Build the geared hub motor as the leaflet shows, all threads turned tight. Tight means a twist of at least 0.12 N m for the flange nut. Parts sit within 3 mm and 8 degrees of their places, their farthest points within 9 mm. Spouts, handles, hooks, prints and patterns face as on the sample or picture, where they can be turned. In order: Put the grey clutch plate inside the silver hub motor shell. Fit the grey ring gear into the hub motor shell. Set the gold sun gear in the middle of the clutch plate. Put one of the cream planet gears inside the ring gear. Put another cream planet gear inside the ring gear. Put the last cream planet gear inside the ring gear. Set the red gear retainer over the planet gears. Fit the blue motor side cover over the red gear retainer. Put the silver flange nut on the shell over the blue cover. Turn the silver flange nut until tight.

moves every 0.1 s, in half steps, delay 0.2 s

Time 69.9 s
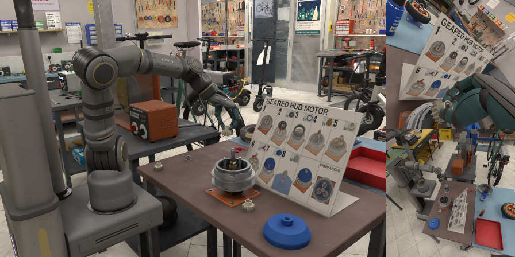C517 R525576495502600500599498483009t512529603i519551604m503552604e438523444

R511566435e490506482
R507588462e499500499
R504584484500502500500t501515495i501487495m501496499
R501568496t500516494i501486495
R500540500t500518492i501485493m501495498
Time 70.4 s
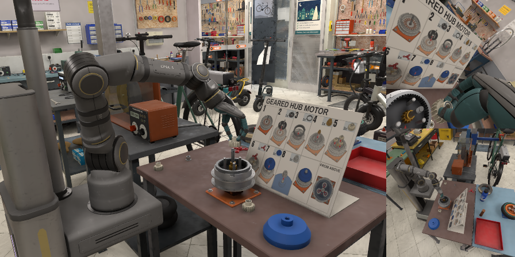C517 R528585478502600499598498478009t516529604i516552605m503551604e436525440

Rt500517493i500486494m500496498
R501506501t500513496i499489496m500497499
Rt501515494m500496498
R501500501
Ri499489496
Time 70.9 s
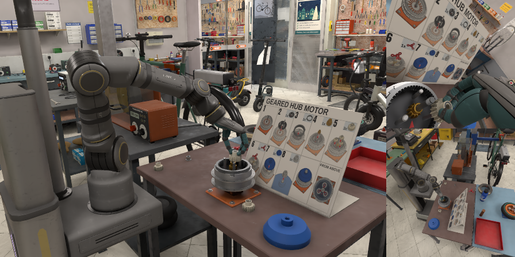C517 R528592478502600500597498477011t513528604i518551605m503552604e437524442

R497504503501496501500
R494510503500492503500
R494516503
R499518501
R501522501500498500500
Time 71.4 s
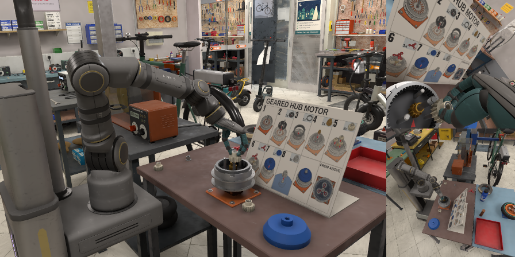C517 R528593478501600500598499480010t514529604i517551605m503552604e437524441

R501524501
R500526500
R501526499
R503526500
R503524500
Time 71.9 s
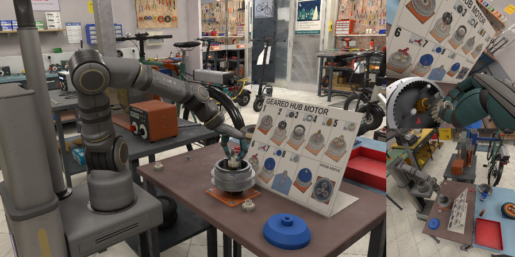C517 R527597478501600500598499481010t514529603i517551605m503552604e437523444

R501516501
R500510500t500515495
Re503502494
hold
Rt501515495
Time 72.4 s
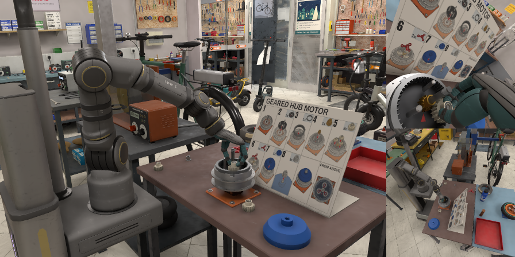C517 R527601478501600500598499481011t513528604i517551605m503552604e438522446

hold
hold
R501508501500494500500
R501516501500488500500
R500522500500482500500
R500524500500480500500
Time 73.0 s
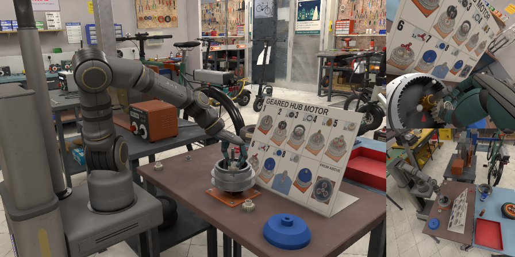C517 R527601478501600500598499483011t513528604i517551605m503552604e438523445

R500518500
Rt502517493i500487495m501495498
Rt502519492i500485494m501494498
Rt502523490m501493498
hold
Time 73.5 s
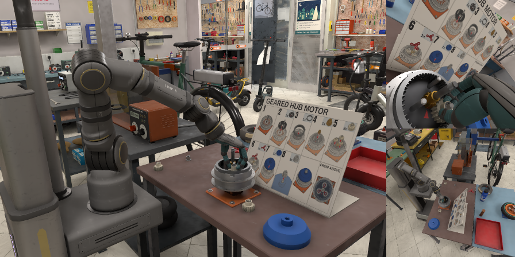C517 R527603478502600500600498492010t513529604i517551605m503552604e438523444

Ri499485494m500493497
R500508500t502522490
R500504500
R503504500499506501500
R503504500499512501500
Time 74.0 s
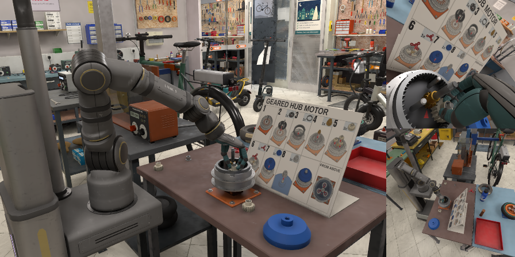C517 R527603478502600500600498492010t514529603i518551605m503552604e438523443

R506504500499520501500
R507504499500526500500
R508504500500528500500
R508504500500528500500
R507504499
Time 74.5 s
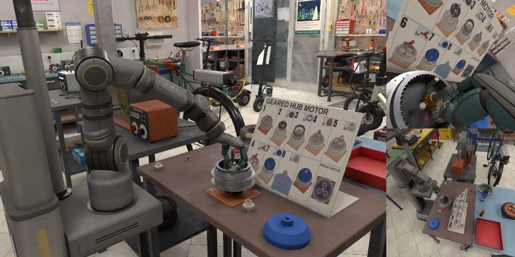C517 R528603478501600500598499479010t513529603i518550605m503552604e439522449

hold
R504504499500504500500
hold
hold
R504502499t503518493i499490496m501495498
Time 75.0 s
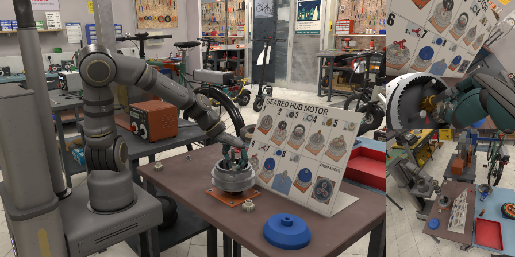C517 R528603478501600500596499471010t512528603i518550604m503552604e440521453

R504500499t501506498i500496499m500498499
R504486499t500499500i500501500m500501500
R504472496500498500500t500499500e496508467
R511460480500488500500t500499500i500502500m500502500
R517458460500476500500t500499500i500502500m500503500
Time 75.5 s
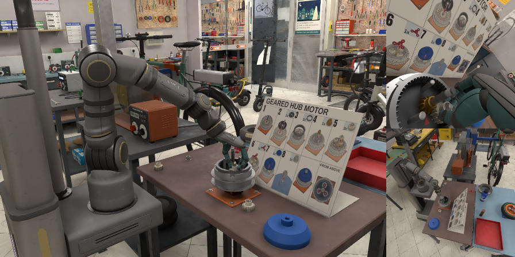C517 R529602478501600500596499471014t512525604i518551605m503553604e439521451

R526476443501464501500t500495500i500506500m500506500
R527500434500458503500t500492500i500508500m500507500e502538417
R528534435500456503500i500507501m500506501e514542424
R527562439499460501500i500505501e524544431
R521568453500468500500t501498501e526538446
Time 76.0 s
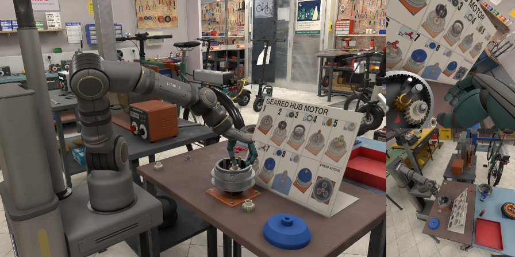C517 R533598467500600500600500495028t512519604i518559605m503560604e439527435

R514556466500476500500e520530460
R507534482e511518477
hold
hold
hold
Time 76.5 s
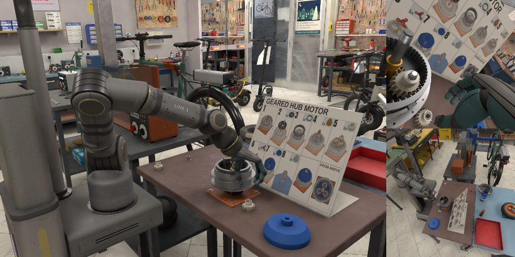C517 R536609460500600500599500511031t513517605i518561606m503561605e443533427

hold
R500516500
R500534500
R500560500
R500574500
R500570500
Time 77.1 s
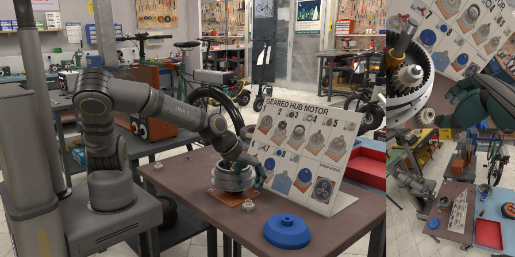C517 R536613460500600500599500511031t513517605i518561606m503562605e445533428

R499554501
R500530500
hold
hold
R501500501
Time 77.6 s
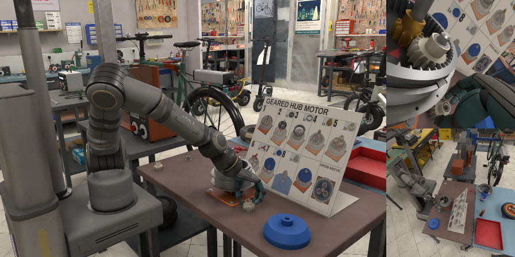C517 R536624460500600500599500511031t513517605i518561606m503562605e450531433

hold
Rt500504500i500496500m500497500
R501502501t500506500i500494500m500492500
Rt500506500i500494500m500489500
R501504501t500506500i500493500m500495500
Rt500505500i500494500m500495500
Ri500498500m500499500
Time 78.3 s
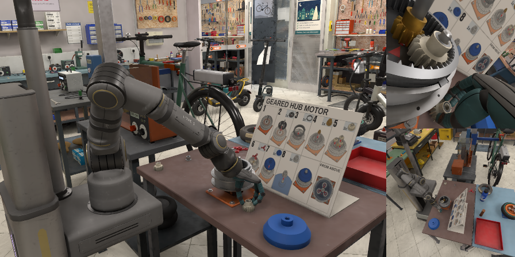C517 R536624460500600500599500511019t513523605i518555606m503553605e451531433

Rt500507498i499494498m500497499
hold
R500498500t501508497i499493497
R500486500t501509497
R500466500
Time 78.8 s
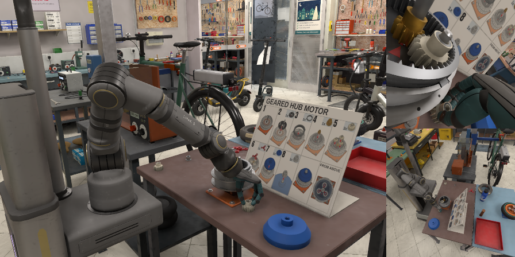C517 R536624460500600500599500511015t512524605i518554606m503550605e451531433

R504436501t501509498i500494499m501496499
R506408503500502500500t501510497i500493498e456508473
R510388507500504500500t501511497i500492498m500495498e459508476
R514376511500508500500t501512496m500495498e469504486
R521372516500510500500t501513496i499491497e484496501
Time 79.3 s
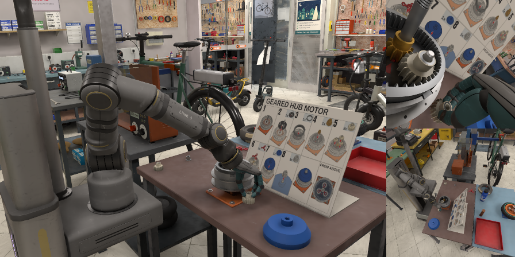C517 R536613460500600500599500510012t513526604i518551605m504550605e444532429

R527372521500514500500t501515496e499490516
R532376527500518500500t501515495i499490497m500495498e513482530
R534382534500522500500t502516494i499489496m500494497e521476544
R528402545500530500500e521468561
R520426554499536499500t502518493i499487495m501493497e517464576
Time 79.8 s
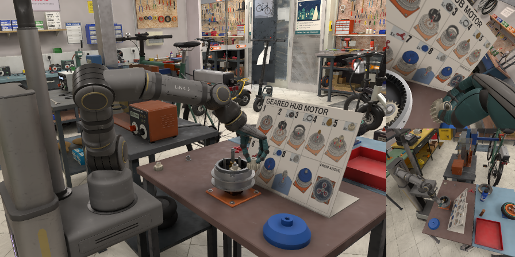C517 R541587464500600500600500501011t513527604i518551605m503550605e444529433

R504464561499542499500t502519493e507462586
R490498561499546499500t502520493i500486495e498464589
R476532561500546497500
R467554561500546497500t501513496i500491497m500495498
R462568558499544499500t501511496i499492497
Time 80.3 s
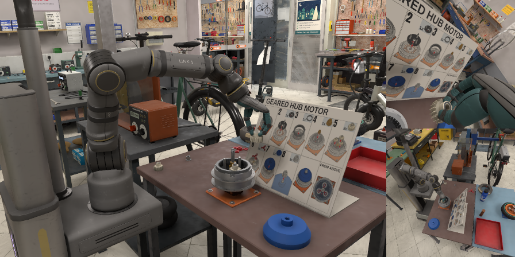C517 R543576476500600500596500473010t513527604i518551605m504549605e445522450

R460570556499542499500m500495498
R467560547499536499500t500511497i498493498
R474546534500528500500t500512496i498492497
R486526520500518500500t501515496i499491497
R494512508t501515495
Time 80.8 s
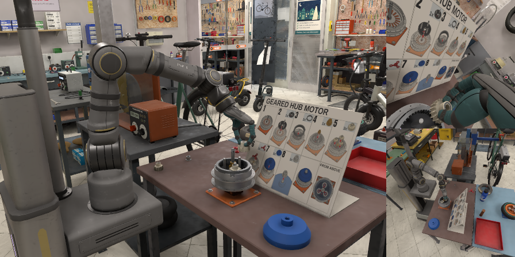C517 R535589487502600499584498446011t513527604i518551605m503549605e442519472

hold
hold
Rt500513496
R501498499500498500500
R500500500500492500500
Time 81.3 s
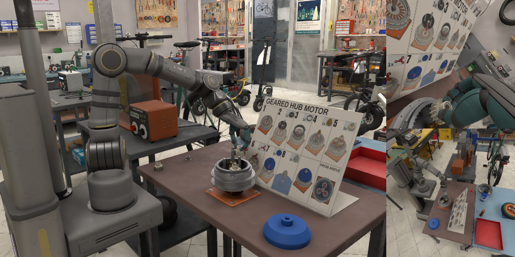C517 R534592489502600499581498441010t513527604i518551605m503549605e441520475

R501502501501484501500
R500506503503480500500
R501510501503478500500e513502442
R501516501e509502463
R501520501e501502499
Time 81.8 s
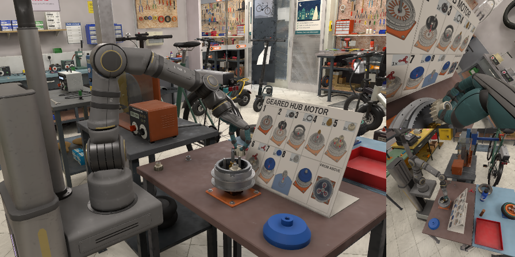C517 R534592489502600500586498449010t513527604i518551605m503549605e443519467

R500524503t500512496i499492497e493500533
R500526500e489500551
R501528499
R501532499
R501532499t500514495i499491497m501495497
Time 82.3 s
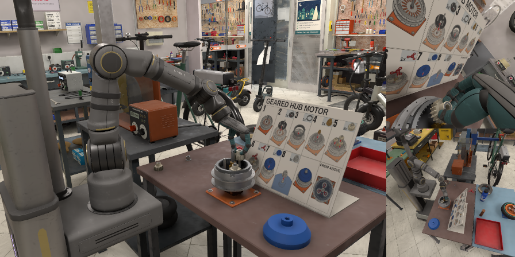C517 R533596490502600500588498452010t513527604i518551605m503549605e442519472

R500532500t500515495m501494497
R501532499
R500530500t500517494i499490496
Ri499489496
R500512500t502518494m500495498
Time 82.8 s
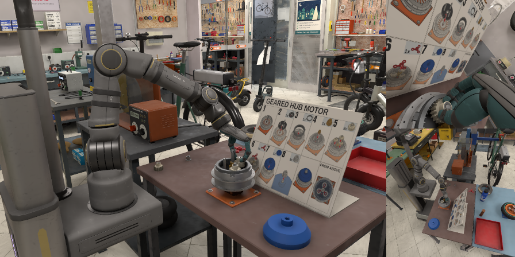C517 R534603489502600500588498452010t513527604i518550605m503549605e441521482

Ri499488496m500494498
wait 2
R500510500t501509497i499494498m501497499
R500506500t499500500i499500500m500501500
R500490500t500499500i500501500
R500470500t500498500i500502500m500502500
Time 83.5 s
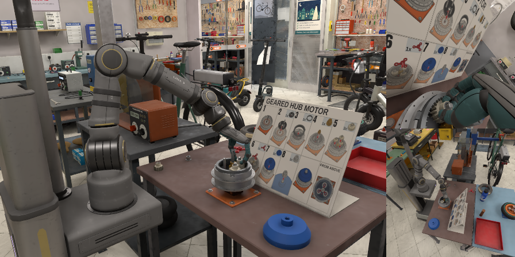C517 R533603489502600500588498452010t513527604i519550605m503550605e441521482

R494444503499498501500t500498500i500502500m500502500e514488390
R492422506t500498500i500502500m500503500
R475410508500500500500t500492500i500508500m500509500
R453402518i499508500m500509500
R421414528500504500500
